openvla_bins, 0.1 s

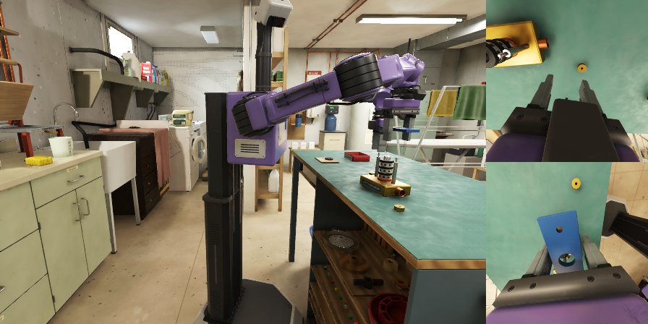R 505 -82 812, 0 98 22, -99 3 -11, 58. L 573 -60 1047, 0 98 22, 15 -21 97, 53. Base. Camera 307, 0 -98 -22

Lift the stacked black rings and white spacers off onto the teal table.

124 131 116 128 128 128 147 123 127 112 128 161 135 149 128 128 128
